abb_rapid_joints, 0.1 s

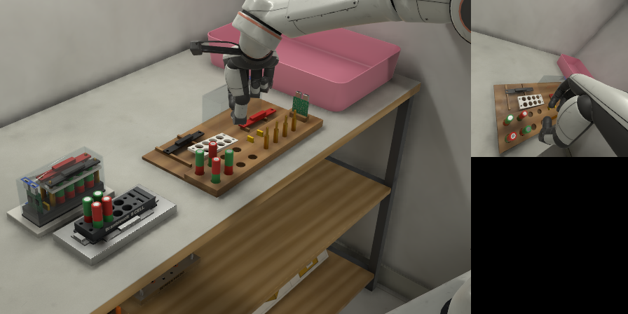R joints -16 14 101 -51 49 54, 684 96 920, 1 0 -100, 89 -46 1, 13, tips 24 41 155, 25 88 157, 9 62 105, -14 57 94, -31 55 85. Torso joints 393. Camera -343 787 1604, 70 -47 -54, -54 -84 4
MoveAbsJ [-15.7,13.6,101.3,-51.0,49.0,54.1], vmax, fine, tool0;
g_MoveTo 12.9;
Set_thumb [24.5,40.5,155.0];
Set_index [25.3,87.6,156.9];
Set_middle [9.1,61.9,105.3];
Set_ring [-14.1,56.9,94.1];
Set_little [-30.6,55.5,84.5];
Set_torso [392.9];

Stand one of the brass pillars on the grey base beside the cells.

MoveAbsJ [-10.1,14.2,102.0,-48.5,44.4,50.3], vmax, fine, tool0;
g_MoveTo 8.7;
Set_thumb [24.5,42.1,155.0];
Set_index [25.5,84.8,156.4];
Set_middle [9.1,62.1,105.1];
Set_ring [-14.2,56.9,94.2];
Set_little [-30.3,55.6,84.5];
